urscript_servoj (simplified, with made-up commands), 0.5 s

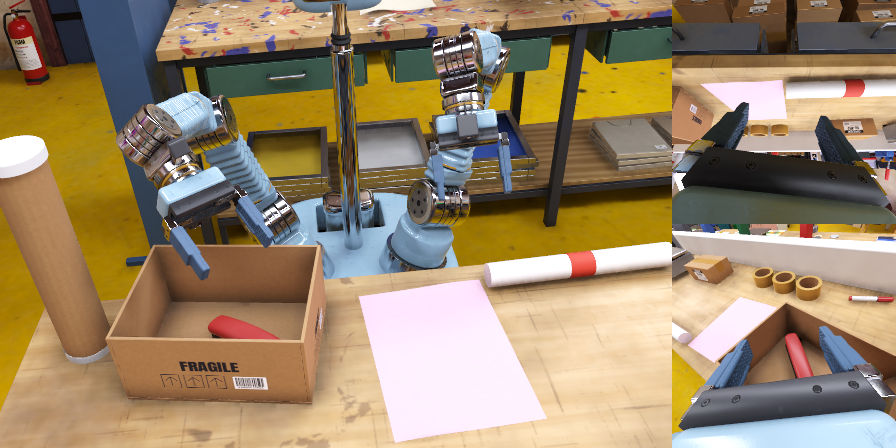R joints -26 15 -28 58 29 62 131, 624 -200 1033, 71 52 -47, 61 -79 4, 94. L joints 19 -8 48 87 -30 71 15, 458 174 987, 65 1 -76, 14 98 13, 94. Torso joints 253. Camera 1329 -75 1569, -81 2 -58, 7 100 -6
right: servoj([-0.4519, 0.2622, -0.4897, 1.0072, 0.4978, 1.0746, 2.2812])
right: rq_move(0)
left: servoj([0.3235, -0.1399, 0.8310, 1.5130, -0.5217, 1.2454, 0.2571])
left: rq_move(0)
set_torso([0.253])

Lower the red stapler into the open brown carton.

halt
